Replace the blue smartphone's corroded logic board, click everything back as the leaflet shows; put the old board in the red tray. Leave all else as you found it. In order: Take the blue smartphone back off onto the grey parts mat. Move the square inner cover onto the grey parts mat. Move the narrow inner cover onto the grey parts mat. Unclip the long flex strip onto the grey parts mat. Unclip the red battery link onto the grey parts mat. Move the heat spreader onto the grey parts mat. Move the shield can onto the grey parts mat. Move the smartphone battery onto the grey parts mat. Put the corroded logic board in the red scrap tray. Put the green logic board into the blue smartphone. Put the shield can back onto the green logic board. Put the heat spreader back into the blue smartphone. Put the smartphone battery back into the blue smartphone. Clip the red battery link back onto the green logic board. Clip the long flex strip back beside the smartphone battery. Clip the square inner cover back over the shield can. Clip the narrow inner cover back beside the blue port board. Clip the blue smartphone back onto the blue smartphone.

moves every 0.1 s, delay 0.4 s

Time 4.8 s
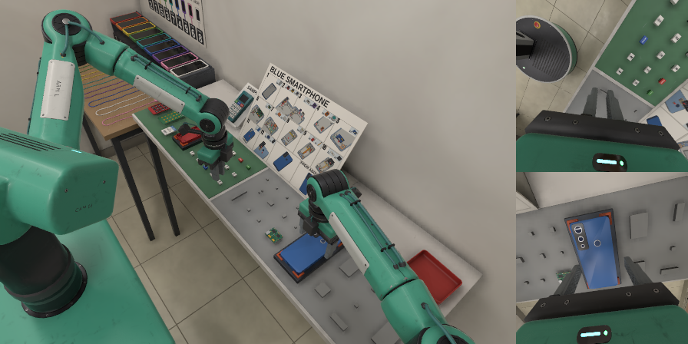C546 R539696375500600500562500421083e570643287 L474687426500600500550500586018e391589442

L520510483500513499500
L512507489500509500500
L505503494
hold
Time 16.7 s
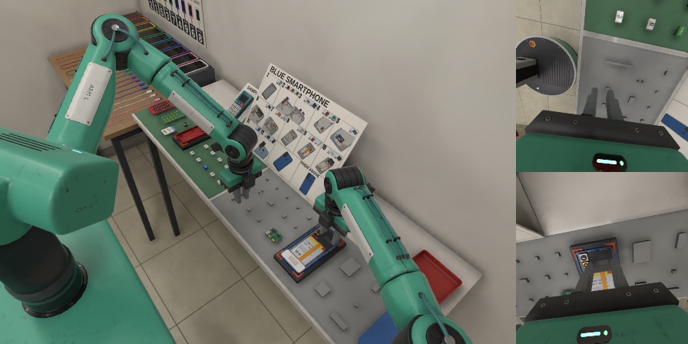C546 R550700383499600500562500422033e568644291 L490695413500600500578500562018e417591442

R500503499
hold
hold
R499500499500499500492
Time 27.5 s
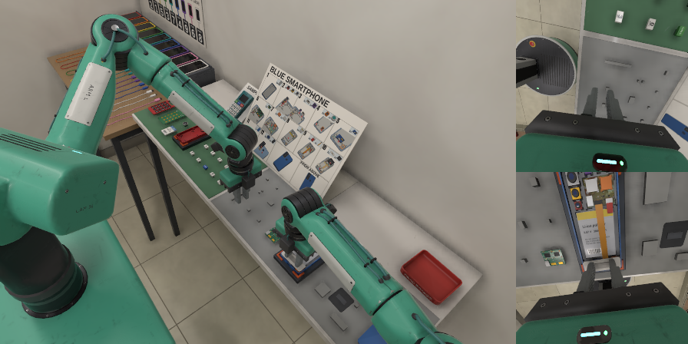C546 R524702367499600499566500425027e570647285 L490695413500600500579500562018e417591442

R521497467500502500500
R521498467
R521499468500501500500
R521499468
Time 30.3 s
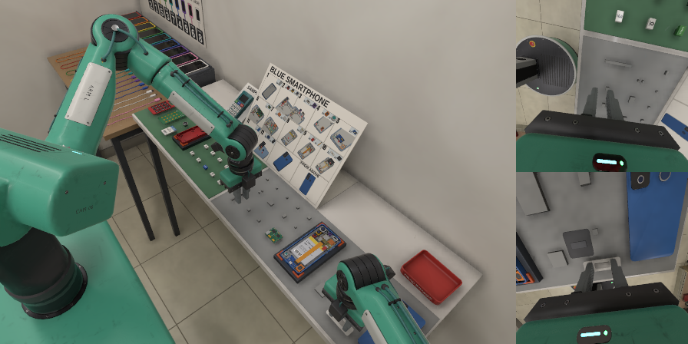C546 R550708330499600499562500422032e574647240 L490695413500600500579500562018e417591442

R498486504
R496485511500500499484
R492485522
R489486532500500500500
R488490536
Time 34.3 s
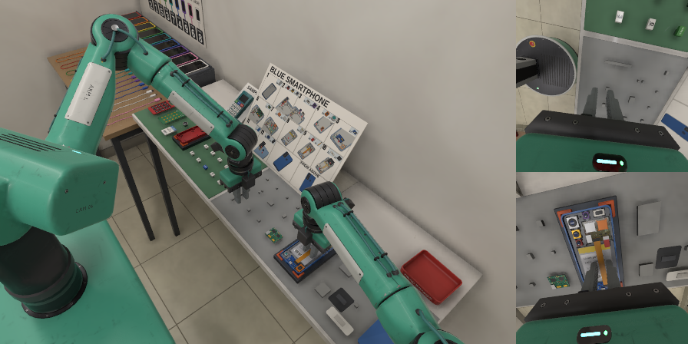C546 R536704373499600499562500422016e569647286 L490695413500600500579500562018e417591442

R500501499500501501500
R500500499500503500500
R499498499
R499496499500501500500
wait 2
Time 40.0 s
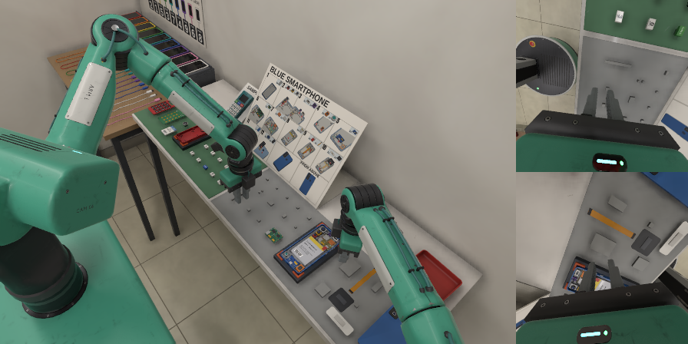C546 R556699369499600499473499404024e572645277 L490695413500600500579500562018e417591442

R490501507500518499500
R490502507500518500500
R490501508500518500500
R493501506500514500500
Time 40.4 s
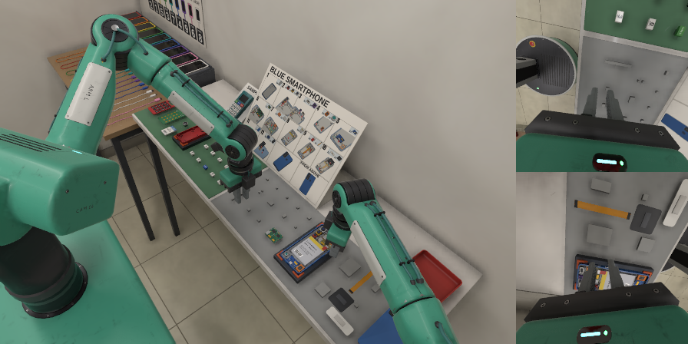C546 R552700373498600499448499415024e571646281 L490695413500600500579500562018e417591442

R495501503500508500500
R497501500500504500500
R499500499
hold
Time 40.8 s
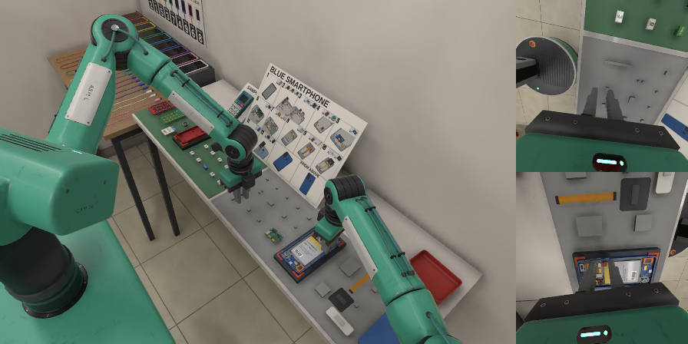C546 R548701376499600499427498431024e570647285 L490695413500600500579500562018e417591442

hold
hold
hold
hold
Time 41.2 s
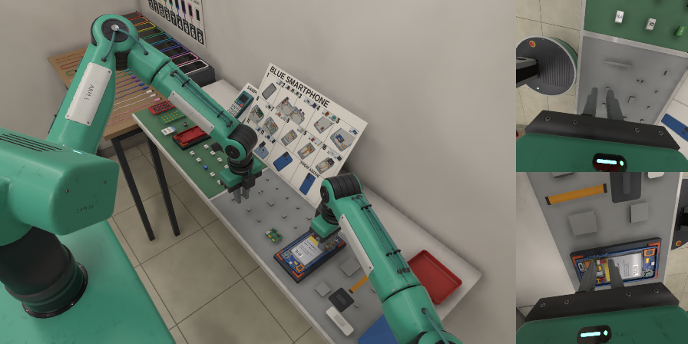C546 R547701377499600499422498438024e569648287 L490695413500600500579500562018e417591442

R499503499501500499500
R499507499502500499500
R500508499
R500506499
hold
R499501499
R499500499500500500494
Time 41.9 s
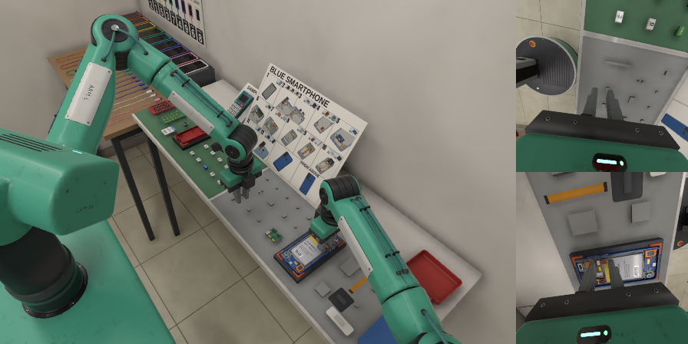C546 R547703377499600500422500438024e569649286 L490695413500600500579500562018e417591442

hold
R500500499500499500500
R500500499501496500500
R500500499501493500500
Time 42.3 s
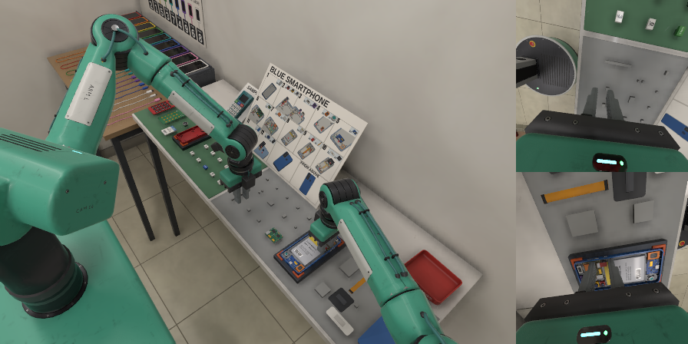C546 R547704377500600501422500438024e569650286 L490695413500600500579500562018e417591442

R500498499
R500496499500498500500
hold
R499497499
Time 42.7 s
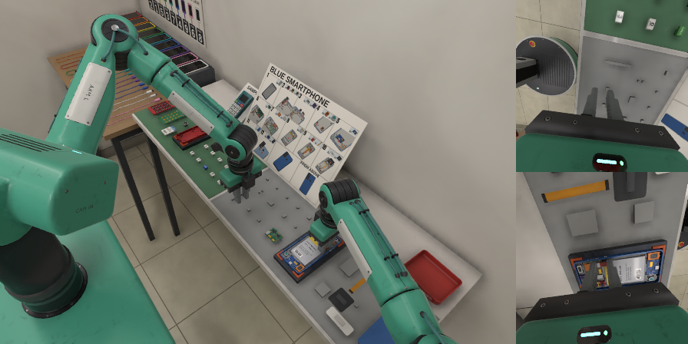C546 R547704377500600501423500436019e569650286 L490695413500600500578500562018e417591442

Re500496502
hold
R500499499
R500499499
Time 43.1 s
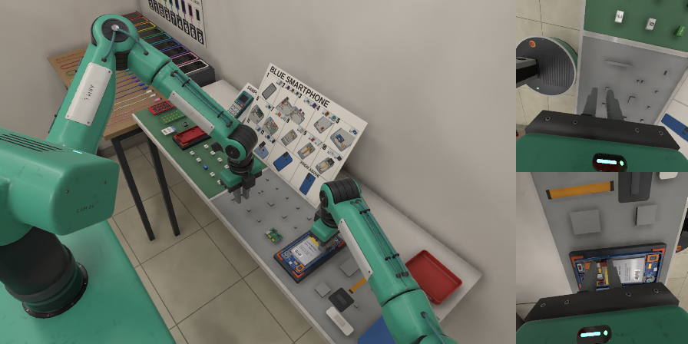C546 R547704377499600501426500432019e569649286 L490696413500600500578500562018e417591442

R500495499
R500491498
R500491497
R501494494
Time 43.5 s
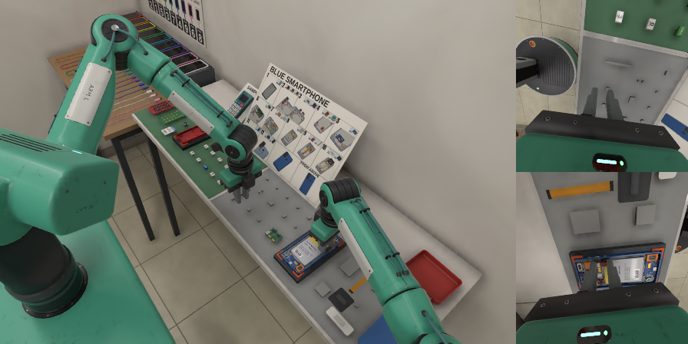C546 R547703377499600501426500432019e569648286 L490695413500600500579500562018e417591442

R502495489500501500500
R504495484500502500500
R505496482
R505498482500501500500
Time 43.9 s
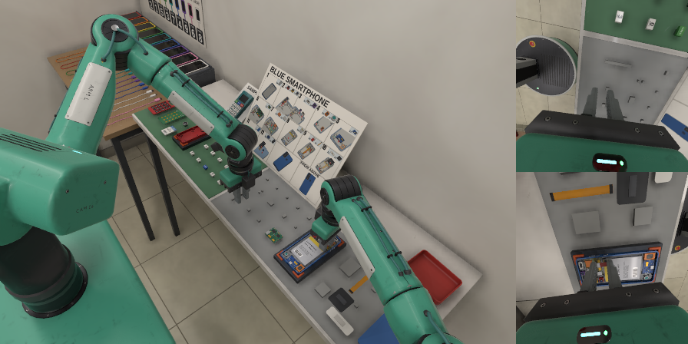C546 R547701377499600501426500432019e570647285 L490695413500600500579500562018e417591442

R505499483500502500500
R504499483
R504499483499502500500
R504501482499502500500
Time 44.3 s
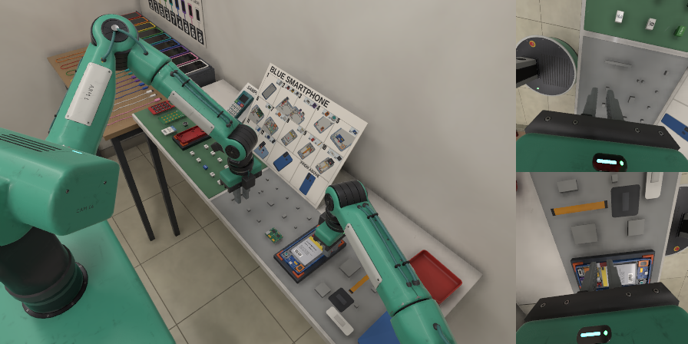C546 R549699371499600501425500434019e571647280 L490695413500600500578500562018e417591442

R505508482500502500500
R505515483
R503519487500501500500e501506488
R502519492
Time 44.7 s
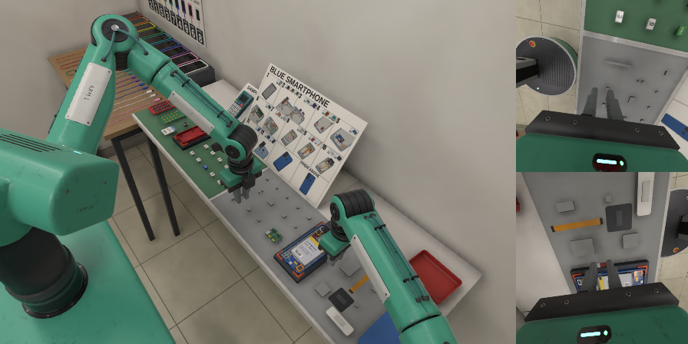C546 R551699364500600501423500436019e573647274 L490695413500600500578500562018e417591442

R500514496
R500509498
R499504499
R499502499500500500504
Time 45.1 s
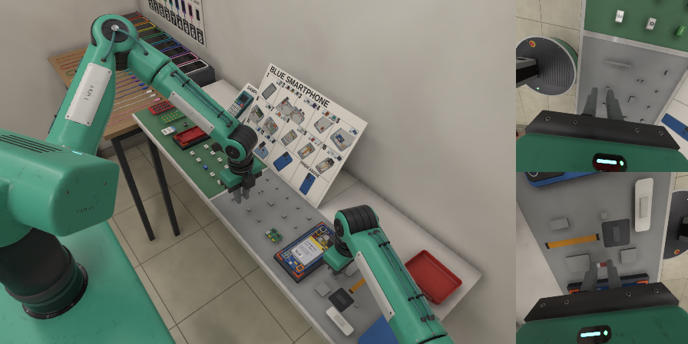C546 R553706358500600501422500437019e574649267 L490695413500600500578500562018e417591442

hold
R500499500
hold
hold
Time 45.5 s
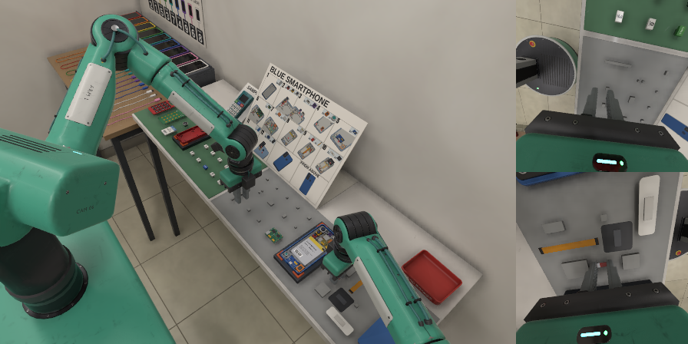C546 R553710358499600501422500437019e574651266 L490695413500600500578500562018e417591442

hold
R499495499
R499490499
R499484502
R499482505501500500495
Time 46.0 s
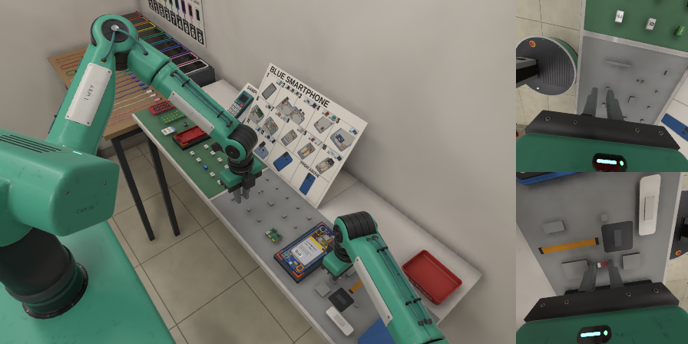C546 R553710358499600501422500437023e573651266 L490695413500600500579500562018e417591442

R499481511
R499482516501500499500
R499487520
R499494520500501499500
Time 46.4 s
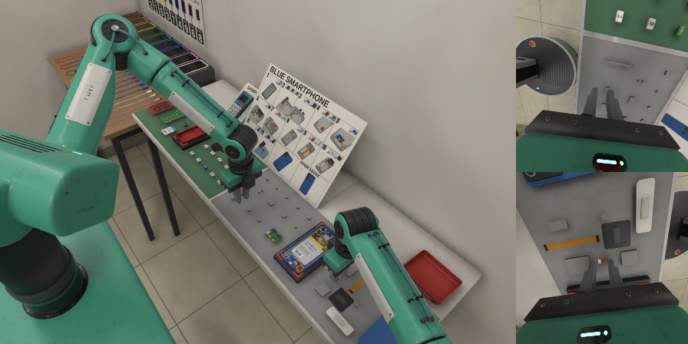C546 R553705359500600501422500437022e574650266 L490695413500600500578500562018e417591442

R498498519
R498499519501500499500
R499499519
R499500519501500499500
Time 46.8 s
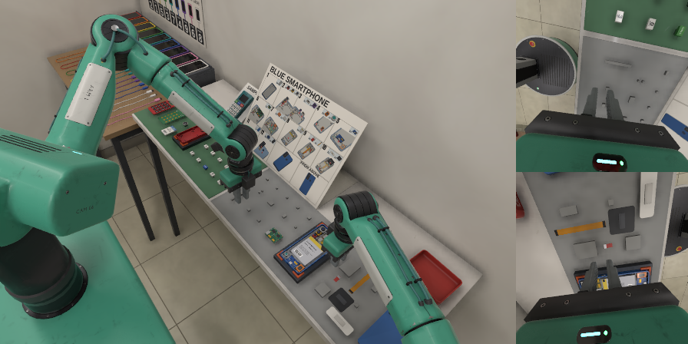C546 R553699366500600502422501437018e573647272 L490695413500600500578500562018e417591442

R499502519501500498500e495497518
R499503518
R499503514501500499500
R499503508
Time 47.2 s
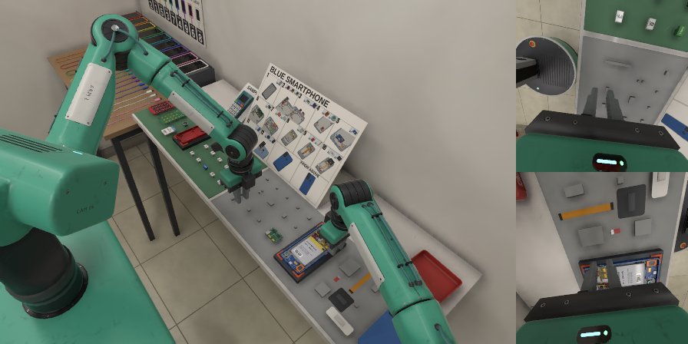C546 R552699374501600502422502438018e571647280 L490695413500600500579500562018e417591442

hold
R500500500
hold
hold
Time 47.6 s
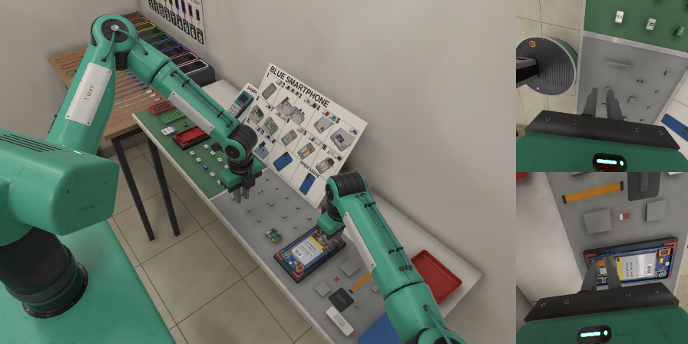C546 R552701381503600503422504438018e569646287 L490696413500600500579500562018e417591442

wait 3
R499503498
R499507498
R500508499
R500505499
R499503499
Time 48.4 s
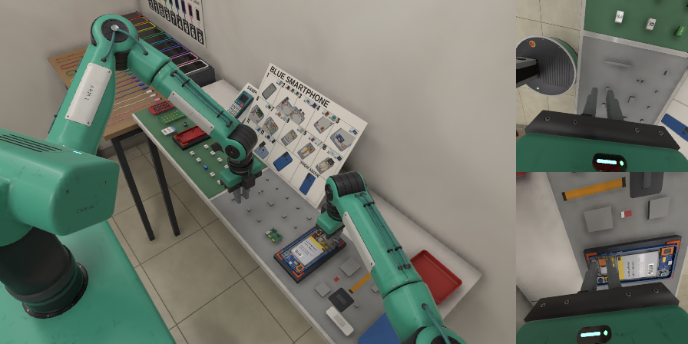C546 R552701382503600504422505438018e569647288 L490695413500600500578500562018e417591442

R499502499
hold
R500501499500500500495
hold
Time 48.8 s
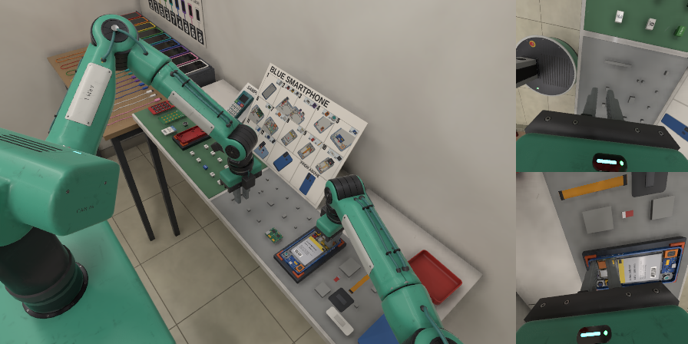C546 R552704382503600503422504438018e569648288 L490695413500600500578500562018e417591442

hold
R499501499501500500497
hold
R499500499500500500496
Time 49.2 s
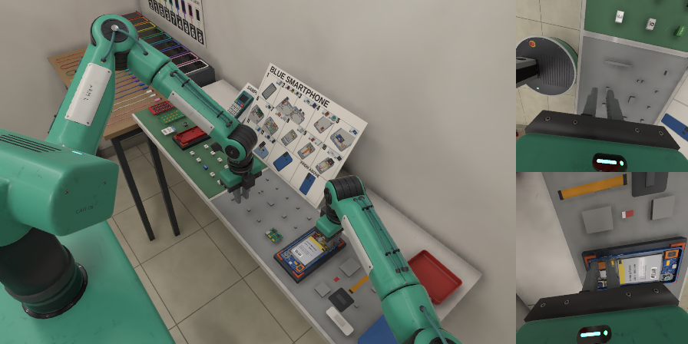C546 R552705382503600503422504438014e569648288 L490695413500600500578500562018e417591442

R499500499500498500509
R499500499500495500500
R500499499500495500500
R500497499
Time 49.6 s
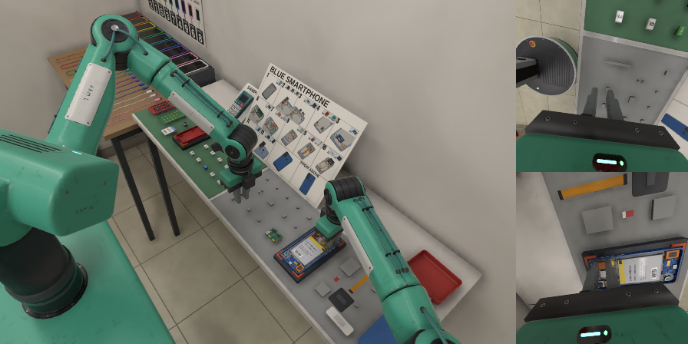C546 R552705382503600504422505438013e569649287 L490695413500600500579500562018e417591442

R499495499
R499496499
hold
hold
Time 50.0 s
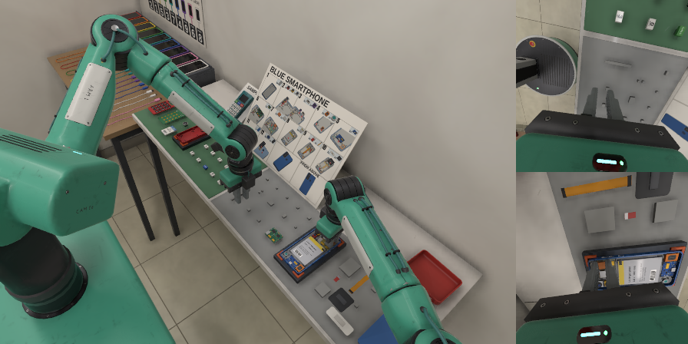C546 R552705382503600504425505434014e569648288 L490695413500600500579500562018e417591442

R500495499
R500491498
R501490496
R503493491
R507495483
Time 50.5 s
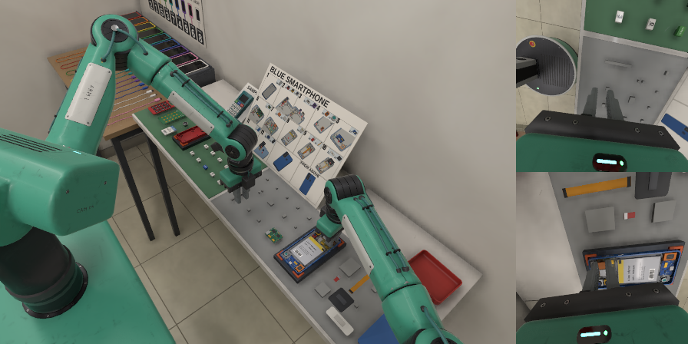C546 R552704382503600504425505434014e569648288 L490695413500600500579500562018e417591442

R510495476500501500500
R511496473e507497476
R511497473500501501500e506498476
R511498473e505499476
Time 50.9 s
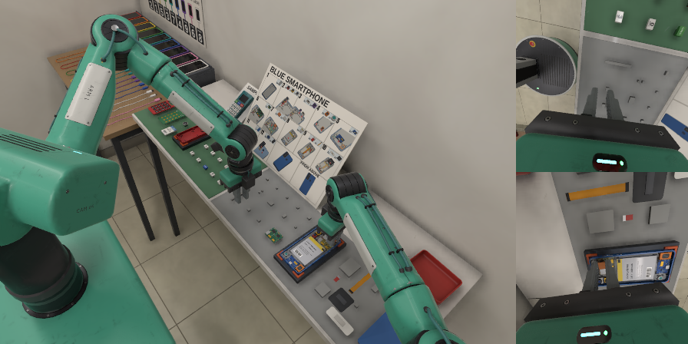C546 R553701380503600504425505434014e570647286 L490695413500600500579500562018e417591442

R511499473500501500500e505499474
R511500473500502500500
R511500473
R511500473499501500500
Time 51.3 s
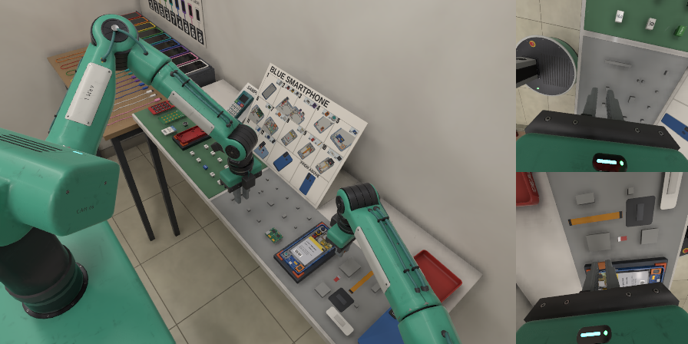C546 R557699370503600504424505435014e573646276 L490695413500600500579500562018e417591442

R511502473
R511508473500501500500
R511515474500502500500
R508519480
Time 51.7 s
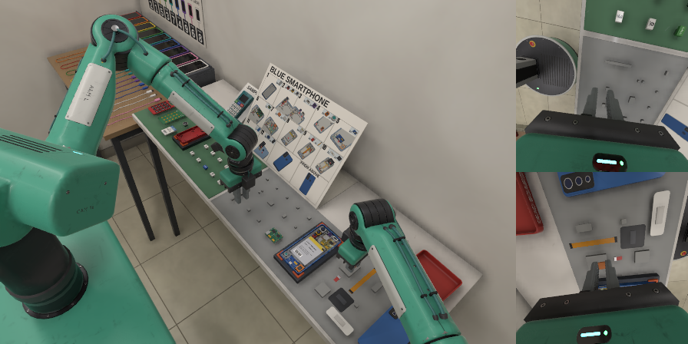C546 R562699359503600504423505436014e574646264 L490695413500600500578500562018e417591442

R505517488
R502513495
R500508498
R499504499
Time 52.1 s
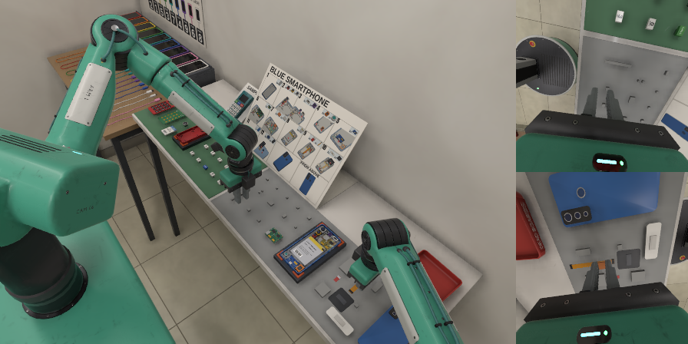C546 R567703348503600504422505437014e575647253 L490695413500600500579500562018e417591442

R499501499500500500514e500499503
R499500500500500500504e500498503
Re500499503
hold
